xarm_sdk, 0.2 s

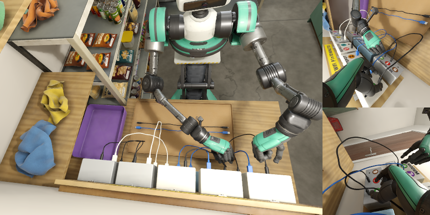R 662 118 240, 68 29 -68, 0 92 39, 16, tips 15 25 124, 15 69 125, 7 44 74, -10 40 66, -22 39 59. L 668 228 389, 64 28 -71, 3 92 39, 16, tips 15 -25 124, 15 -69 126, 6 -44 74, -10 -40 66, -21 -39 60. Base. Camera 770 -41 1034, -40 -16 -90, -9 99 -14
right.set_servo_cartesian([662.3, 117.6, 240.5, 149.8, 38.5, 160.3])
right.set_gripper_position(143)
right.move_thumb(15.0, 25.1, 124.3)
right.move_index(14.8, 68.8, 125.4)
right.move_middle(6.5, 43.7, 73.8)
right.move_ring(-10.0, 40.2, 65.7)
right.move_little(-21.7, 39.2, 59.1)
left.set_servo_cartesian([668.4, 228.0, 389.0, 151.4, 35.8, 160.4])
left.set_gripper_position(144)
left.move_thumb(15.5, -24.8, 123.8)
left.move_index(15.1, -68.6, 125.6)
left.move_middle(5.9, -43.6, 73.7)
left.move_ring(-9.6, -40.4, 65.9)
left.move_little(-21.1, -38.8, 59.6)
base.move(0.0, 0.0, 0.0)

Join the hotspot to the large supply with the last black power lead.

right.set_servo_cartesian([624.0, 118.1, 275.0, 149.8, 38.3, 160.4])
right.set_gripper_position(145)
right.move_thumb(14.9, 25.2, 124.3)
right.move_index(15.3, 68.9, 124.9)
right.move_middle(6.4, 43.9, 73.3)
right.move_ring(-10.0, 40.2, 65.9)
right.move_little(-21.1, 39.6, 58.4)
left.set_servo_cartesian([639.3, 223.5, 398.7, 152.2, 37.3, 167.4])
left.set_gripper_position(141)
left.move_index(14.6, -67.8, 124.8)
left.move_middle(5.8, -43.9, 73.9)
left.move_ring(-9.6, -40.4, 65.1)
left.move_little(-20.9, -38.8, 59.6)
base.move(0.2, 0.0, 0.0)
